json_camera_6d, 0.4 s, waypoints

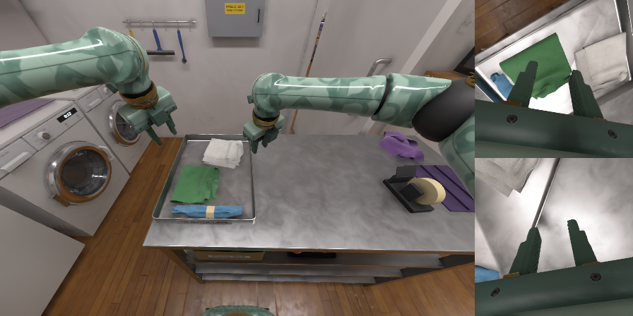R 74 -39 532, 1 52 85, 82 -50 30, 35. L -206 -65 454, 0 52 85, 65 -65 40, 41. Base. Head 0 45. Camera 477, 0 -71 -71
{"right": {"position": [0.074, -0.039, 0.532], "rotation": [-0.577, -0.696, 0.427, 0.817, -0.495, 0.296], "gripper": 0.035}, "left": {"position": [-0.206, -0.065, 0.454], "rotation": [-0.761, -0.552, 0.340, 0.648, -0.649, 0.398], "gripper": 0.041}, "base": [0.000, 0.000, 0.000], "head": [0.000, 0.786]}

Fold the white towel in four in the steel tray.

{"right": {"position": [0.034, -0.036, 0.576], "rotation": [-0.310, -0.817, 0.486, 0.951, -0.265, 0.161], "gripper": 0.035}, "left": {"position": [-0.206, -0.065, 0.454], "rotation": [-0.761, -0.552, 0.340, 0.648, -0.649, 0.398], "gripper": 0.041}, "base": [0.000, 0.000, 0.000], "head": [-0.001, 0.786]}
